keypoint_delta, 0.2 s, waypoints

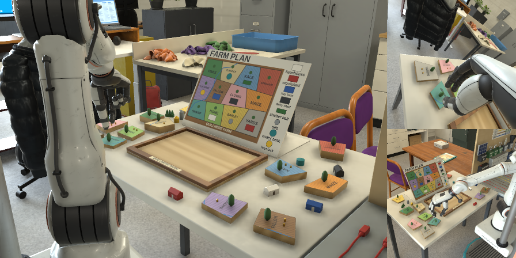R -279 391 1118, -1 100 9, -3 -9 100, 23, tips 21 44 177, 34 89 178, 9 89 178, -14 57 94, -30 55 85. Base. Camera 1284, 0 35 93, 100 1 0

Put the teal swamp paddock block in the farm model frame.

R497501502498499499511500498t500500500i500500500m500500500r500500500l500500500
